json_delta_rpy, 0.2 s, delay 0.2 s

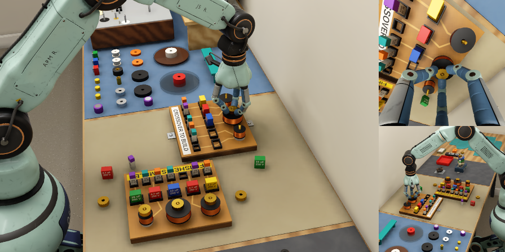R 514 117 66, -1 0 -100, 100 -1 -1, 18, tips 0 -17 146, 16 8 146, -14 8 145. Base. Camera 224 -832 809, 14 77 -63, 98 -21 -5

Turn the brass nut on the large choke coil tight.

{"arm": {"position": {"x": -0.3, "y": -0.7, "z": -0.2}, "rotation": {"roll": -0.1, "pitch": 0.2, "yaw": -11.5}, "grip": 0.11, "index": {"index_x": -0.9, "index_y": 2.8, "index_z": 1.1}, "middle": {"middle_x": -0.6, "middle_y": -1.8, "middle_z": -0.1}}}
